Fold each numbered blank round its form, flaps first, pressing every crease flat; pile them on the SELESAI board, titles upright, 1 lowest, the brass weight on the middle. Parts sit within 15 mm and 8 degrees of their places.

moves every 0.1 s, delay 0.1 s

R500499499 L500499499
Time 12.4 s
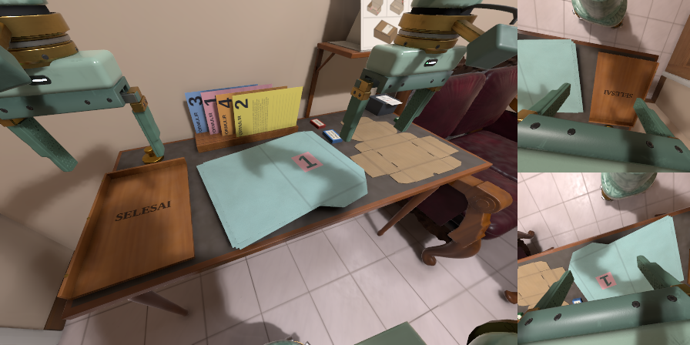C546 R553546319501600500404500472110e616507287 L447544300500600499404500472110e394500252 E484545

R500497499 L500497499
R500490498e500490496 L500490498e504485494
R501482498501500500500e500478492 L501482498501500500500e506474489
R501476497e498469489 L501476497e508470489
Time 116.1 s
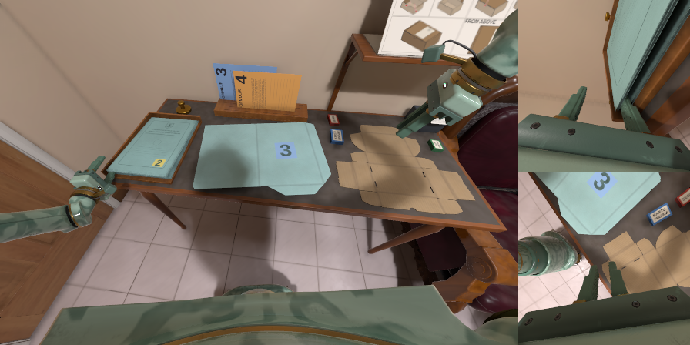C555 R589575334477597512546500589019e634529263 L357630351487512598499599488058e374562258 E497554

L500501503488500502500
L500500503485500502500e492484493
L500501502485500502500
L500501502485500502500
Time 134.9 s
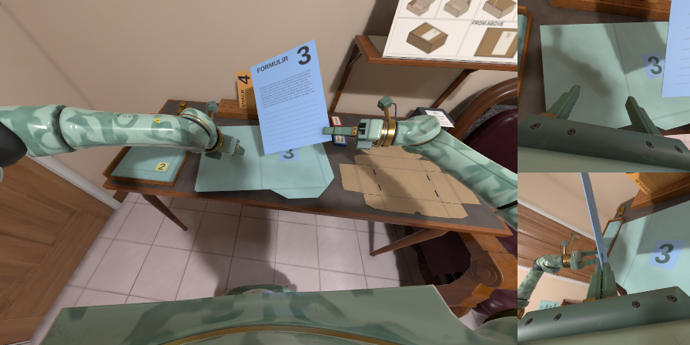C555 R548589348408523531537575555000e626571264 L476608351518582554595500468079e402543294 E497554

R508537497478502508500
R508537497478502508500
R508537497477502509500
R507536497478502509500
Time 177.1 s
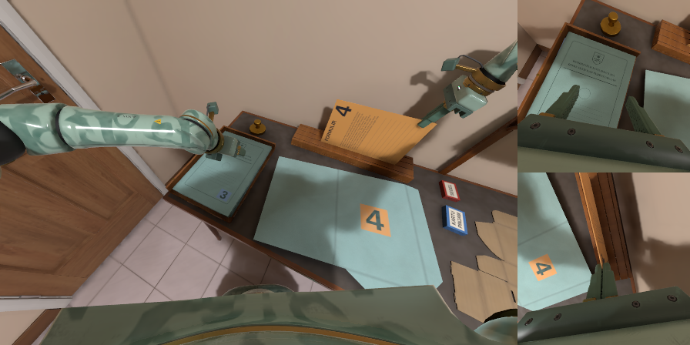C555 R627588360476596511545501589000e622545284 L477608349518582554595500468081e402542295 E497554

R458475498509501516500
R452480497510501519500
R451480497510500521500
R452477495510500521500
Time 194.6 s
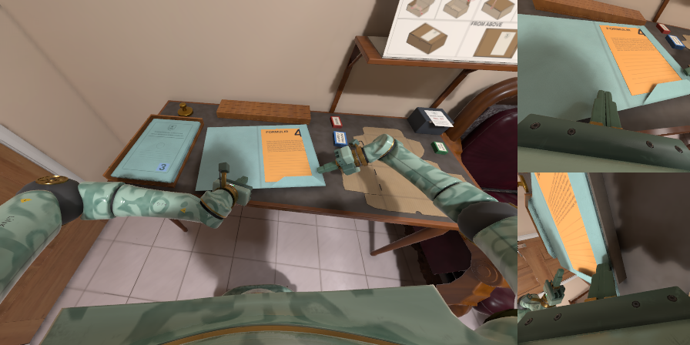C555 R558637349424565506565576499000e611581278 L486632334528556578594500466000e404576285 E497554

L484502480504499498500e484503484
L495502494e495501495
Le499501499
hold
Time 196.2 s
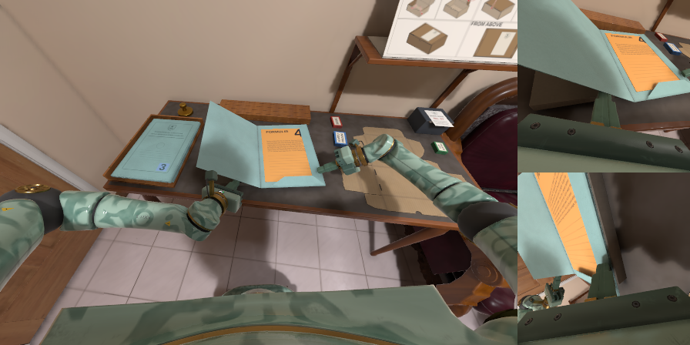C555 R558637349424565506565576499000e611581278 L483627332528550582594500467000e400575283 E497554

L545481503e537505518
L547492503e542508516
L547502503
L543512503
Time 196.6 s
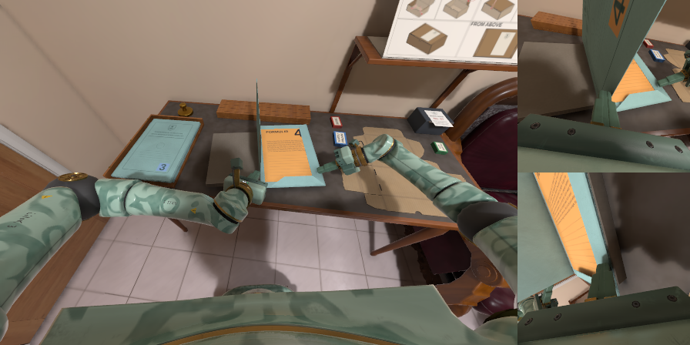C555 R558637349424565506565576499000e611581278 L501618333528550582595501467000e415577290 E497554

L537520503
L529525502
R501514499 L518524504499501499500
R501503499 L497512518495502499500
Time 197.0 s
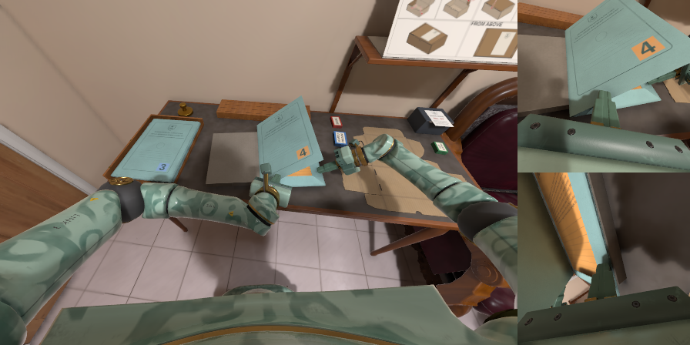C555 R558637349424565506565576499000e611581278 L518625333528550582595501468000e432583291 E497554

R503491503 L477500534491503500500
R514484520 L469495540490504500500
R526480534 L469495538491504500500
R530478520 L472505540494502500500
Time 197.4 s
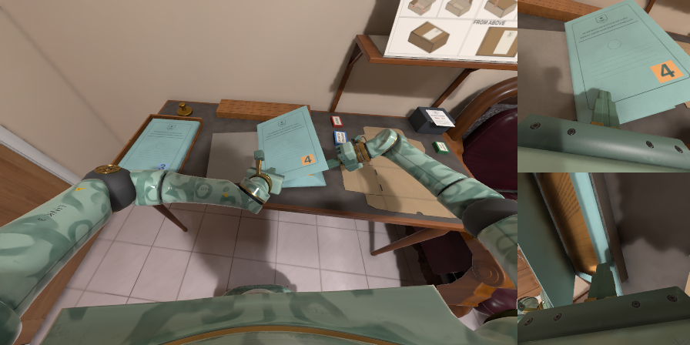C555 R561633352425566506566575498000e611578279 L511627345531558575593496464000e425575294 E497554

R530476499 L476515539
R530476488 L487518524
R528474486500500500535 L497518508
R521472486 L501519501
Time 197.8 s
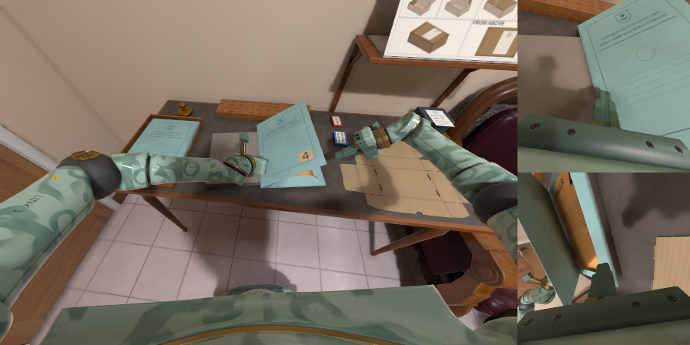C555 R574623356426567506567574498000e615571281 L501632360532562571593494463000e422569296 E497554

R515468486500500500540e518489484 L501516499
R512466486500500500539 L499516499
R510470487 L499518498
R506482493 L499519497
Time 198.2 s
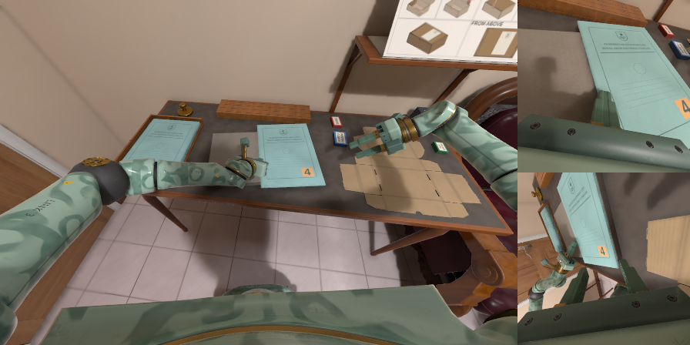C555 R582610350426567507567574498069e623566275 L502636362533560573593494463000e424573295 E497554

hold
hold
hold
hold
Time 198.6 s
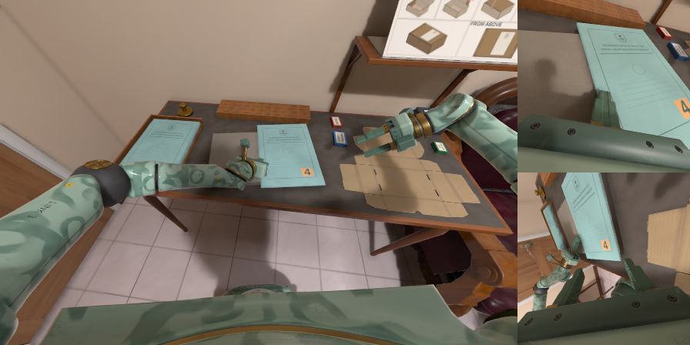C555 R583605348426567507567574498070e626563273 L502636362534559574592495462000e424574295 E497554

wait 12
R500501504
hold
hold
hold
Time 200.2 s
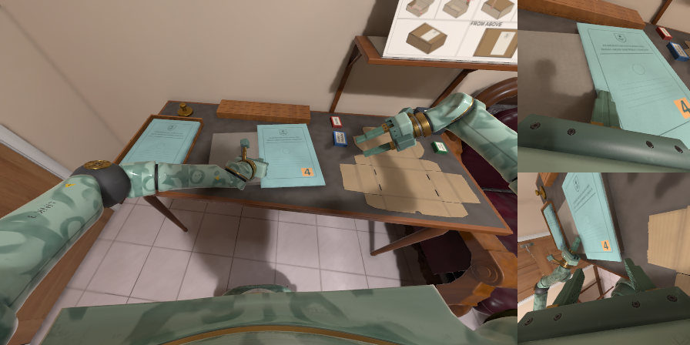C555 R583605349426567507567574498070e625563273 L502636362534559574592494462000e424574295 E497554

L498499498
L498482497496500504510e496479509
R500500501 L500478492503500513500e505480511
L501489481507501523511e516491507
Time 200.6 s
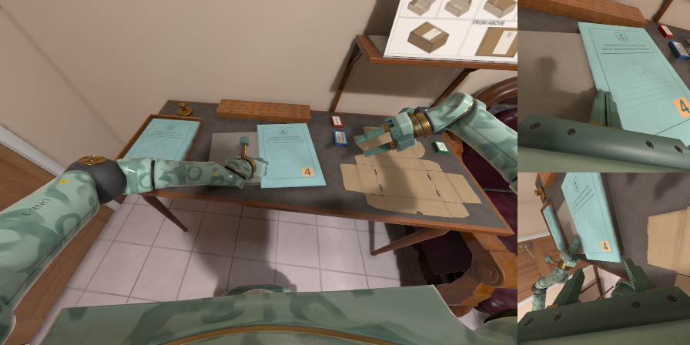C555 R583605348426567506567574498070e625563272 L502633360532561572593495463010e422570295 E497554

L502496477509501528500e523501504
L502498477510501529510e527505502
L502498477510501528500e529509500
L502496478510500528510e529511497
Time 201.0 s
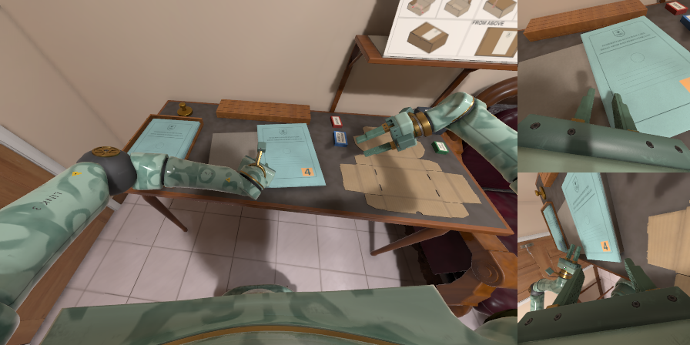C555 R583605348426567506567574498070e625563272 L502630352510560580586535463031e431569298 E497554

L502496477511500528500
L502495477511501528511
L503495477510501528500
L503495477510501529510
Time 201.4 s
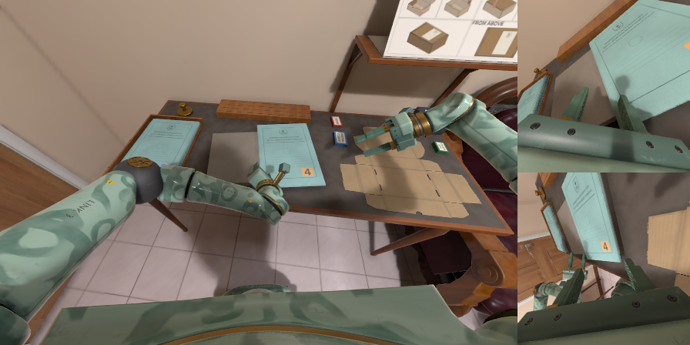C555 R583605348426567506567574498070e625563272 L503628342488546588562572470052e442575296 E497554

L503494477511501528500
L503494477511501527510
L504494477510500528500
L504494479510500526500
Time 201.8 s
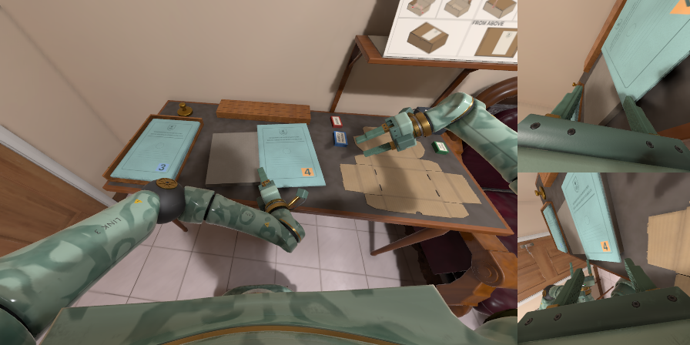C555 R583605348426567506567574498070e625563272 L505625332475524594525595482072e452584289 E497554

L503496487506501516500e505516485
hold
hold
L499500500
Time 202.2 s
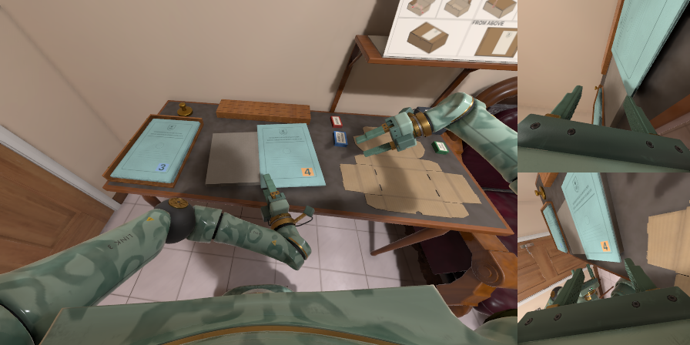C555 R583605348426567506567574498070e625563272 L506623327471509595500600491072e455591283 E497554

L499502500
L498514501e503504495
L498524503501499499500e507505493
L499519509e508499499
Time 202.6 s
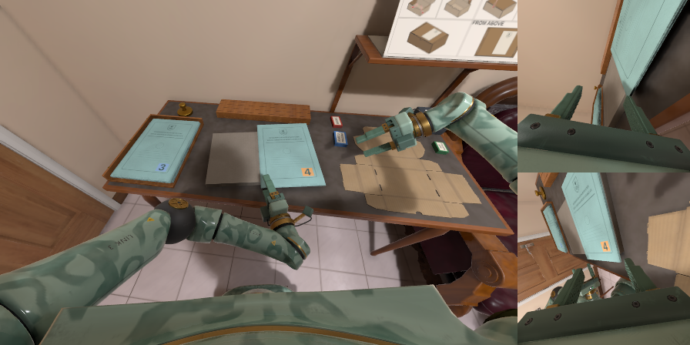C555 R583605348426567506567574498070e625563272 L506626327471509595500600491072e456592282 E497554

L500509515
L499502518
L499500516499501500500
L500499509
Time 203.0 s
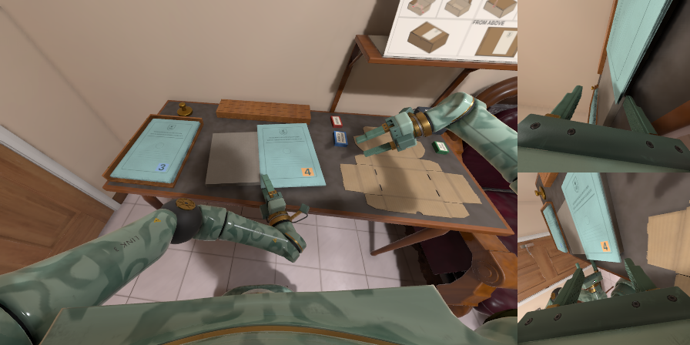C555 R583605348426567506567574498070e625563272 L505631333470508595501600492072e459590283 E497554

hold
hold
L499500500500500500460
L499500500500500500460
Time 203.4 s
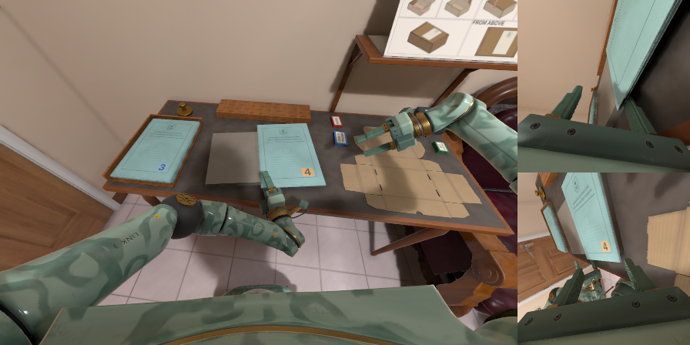C555 R583605348426567506567574498070e625563272 L505631335471509595500600491072e459588284 E497554

L500500500500500500460
L500499500500500500464
hold
hold
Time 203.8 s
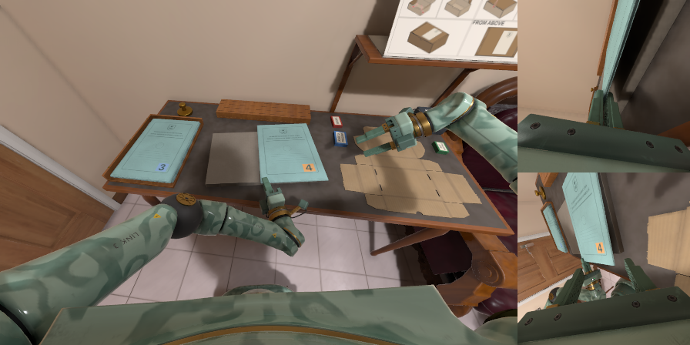C555 R583605348426567506567574498070e625563272 L505631335471509595500600491004e459588284 E497554

L500500499
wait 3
L496495499
L491491498
L484489498
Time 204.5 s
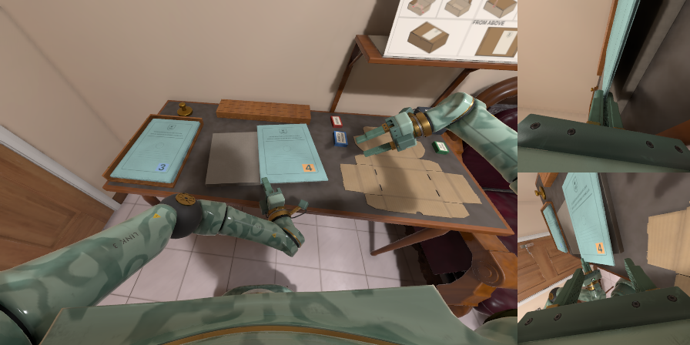C555 R583605348426567506567574498070e625563272 L504630335471509595500600491004e458588285 E497554

L477488498
L469486497
L463485497
L459489498
